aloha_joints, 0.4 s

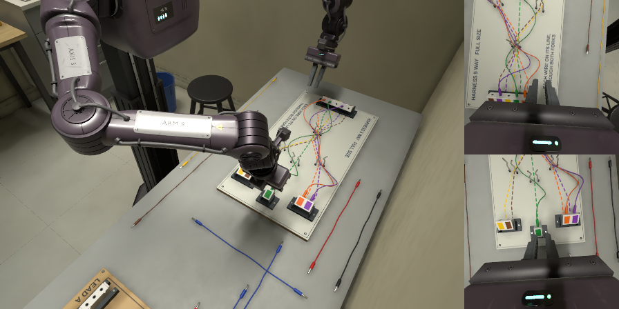R joints 64 39 -76 79 -69 0 35, 533 -121 127, 1 40 -92, 100 -2 1, 15. L joints 90 74 -116 91 -57 22 18, 435 365 127, 0 -40 -91, -100 1 0, 14. Torso joints 827. Base. Camera 735 -578 772, -39 55 -74, 82 57 -1
[1.577, 1.288, -2.032, 1.585, -0.986, 0.392, 0.306, 0.13, 1.120, 0.679, -1.320, 1.385, -1.205, -0.005, 0.613, 0.14, 0.827, 0.000, 0.000, 0.000]

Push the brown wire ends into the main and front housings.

[1.631, 1.360, -2.084, 1.858, -0.988, 0.165, 0.453, 0.13, 1.051, 0.935, -1.311, 1.715, -1.243, -0.095, 0.695, 0.14, 0.827, 0.000, 0.000, 0.000]
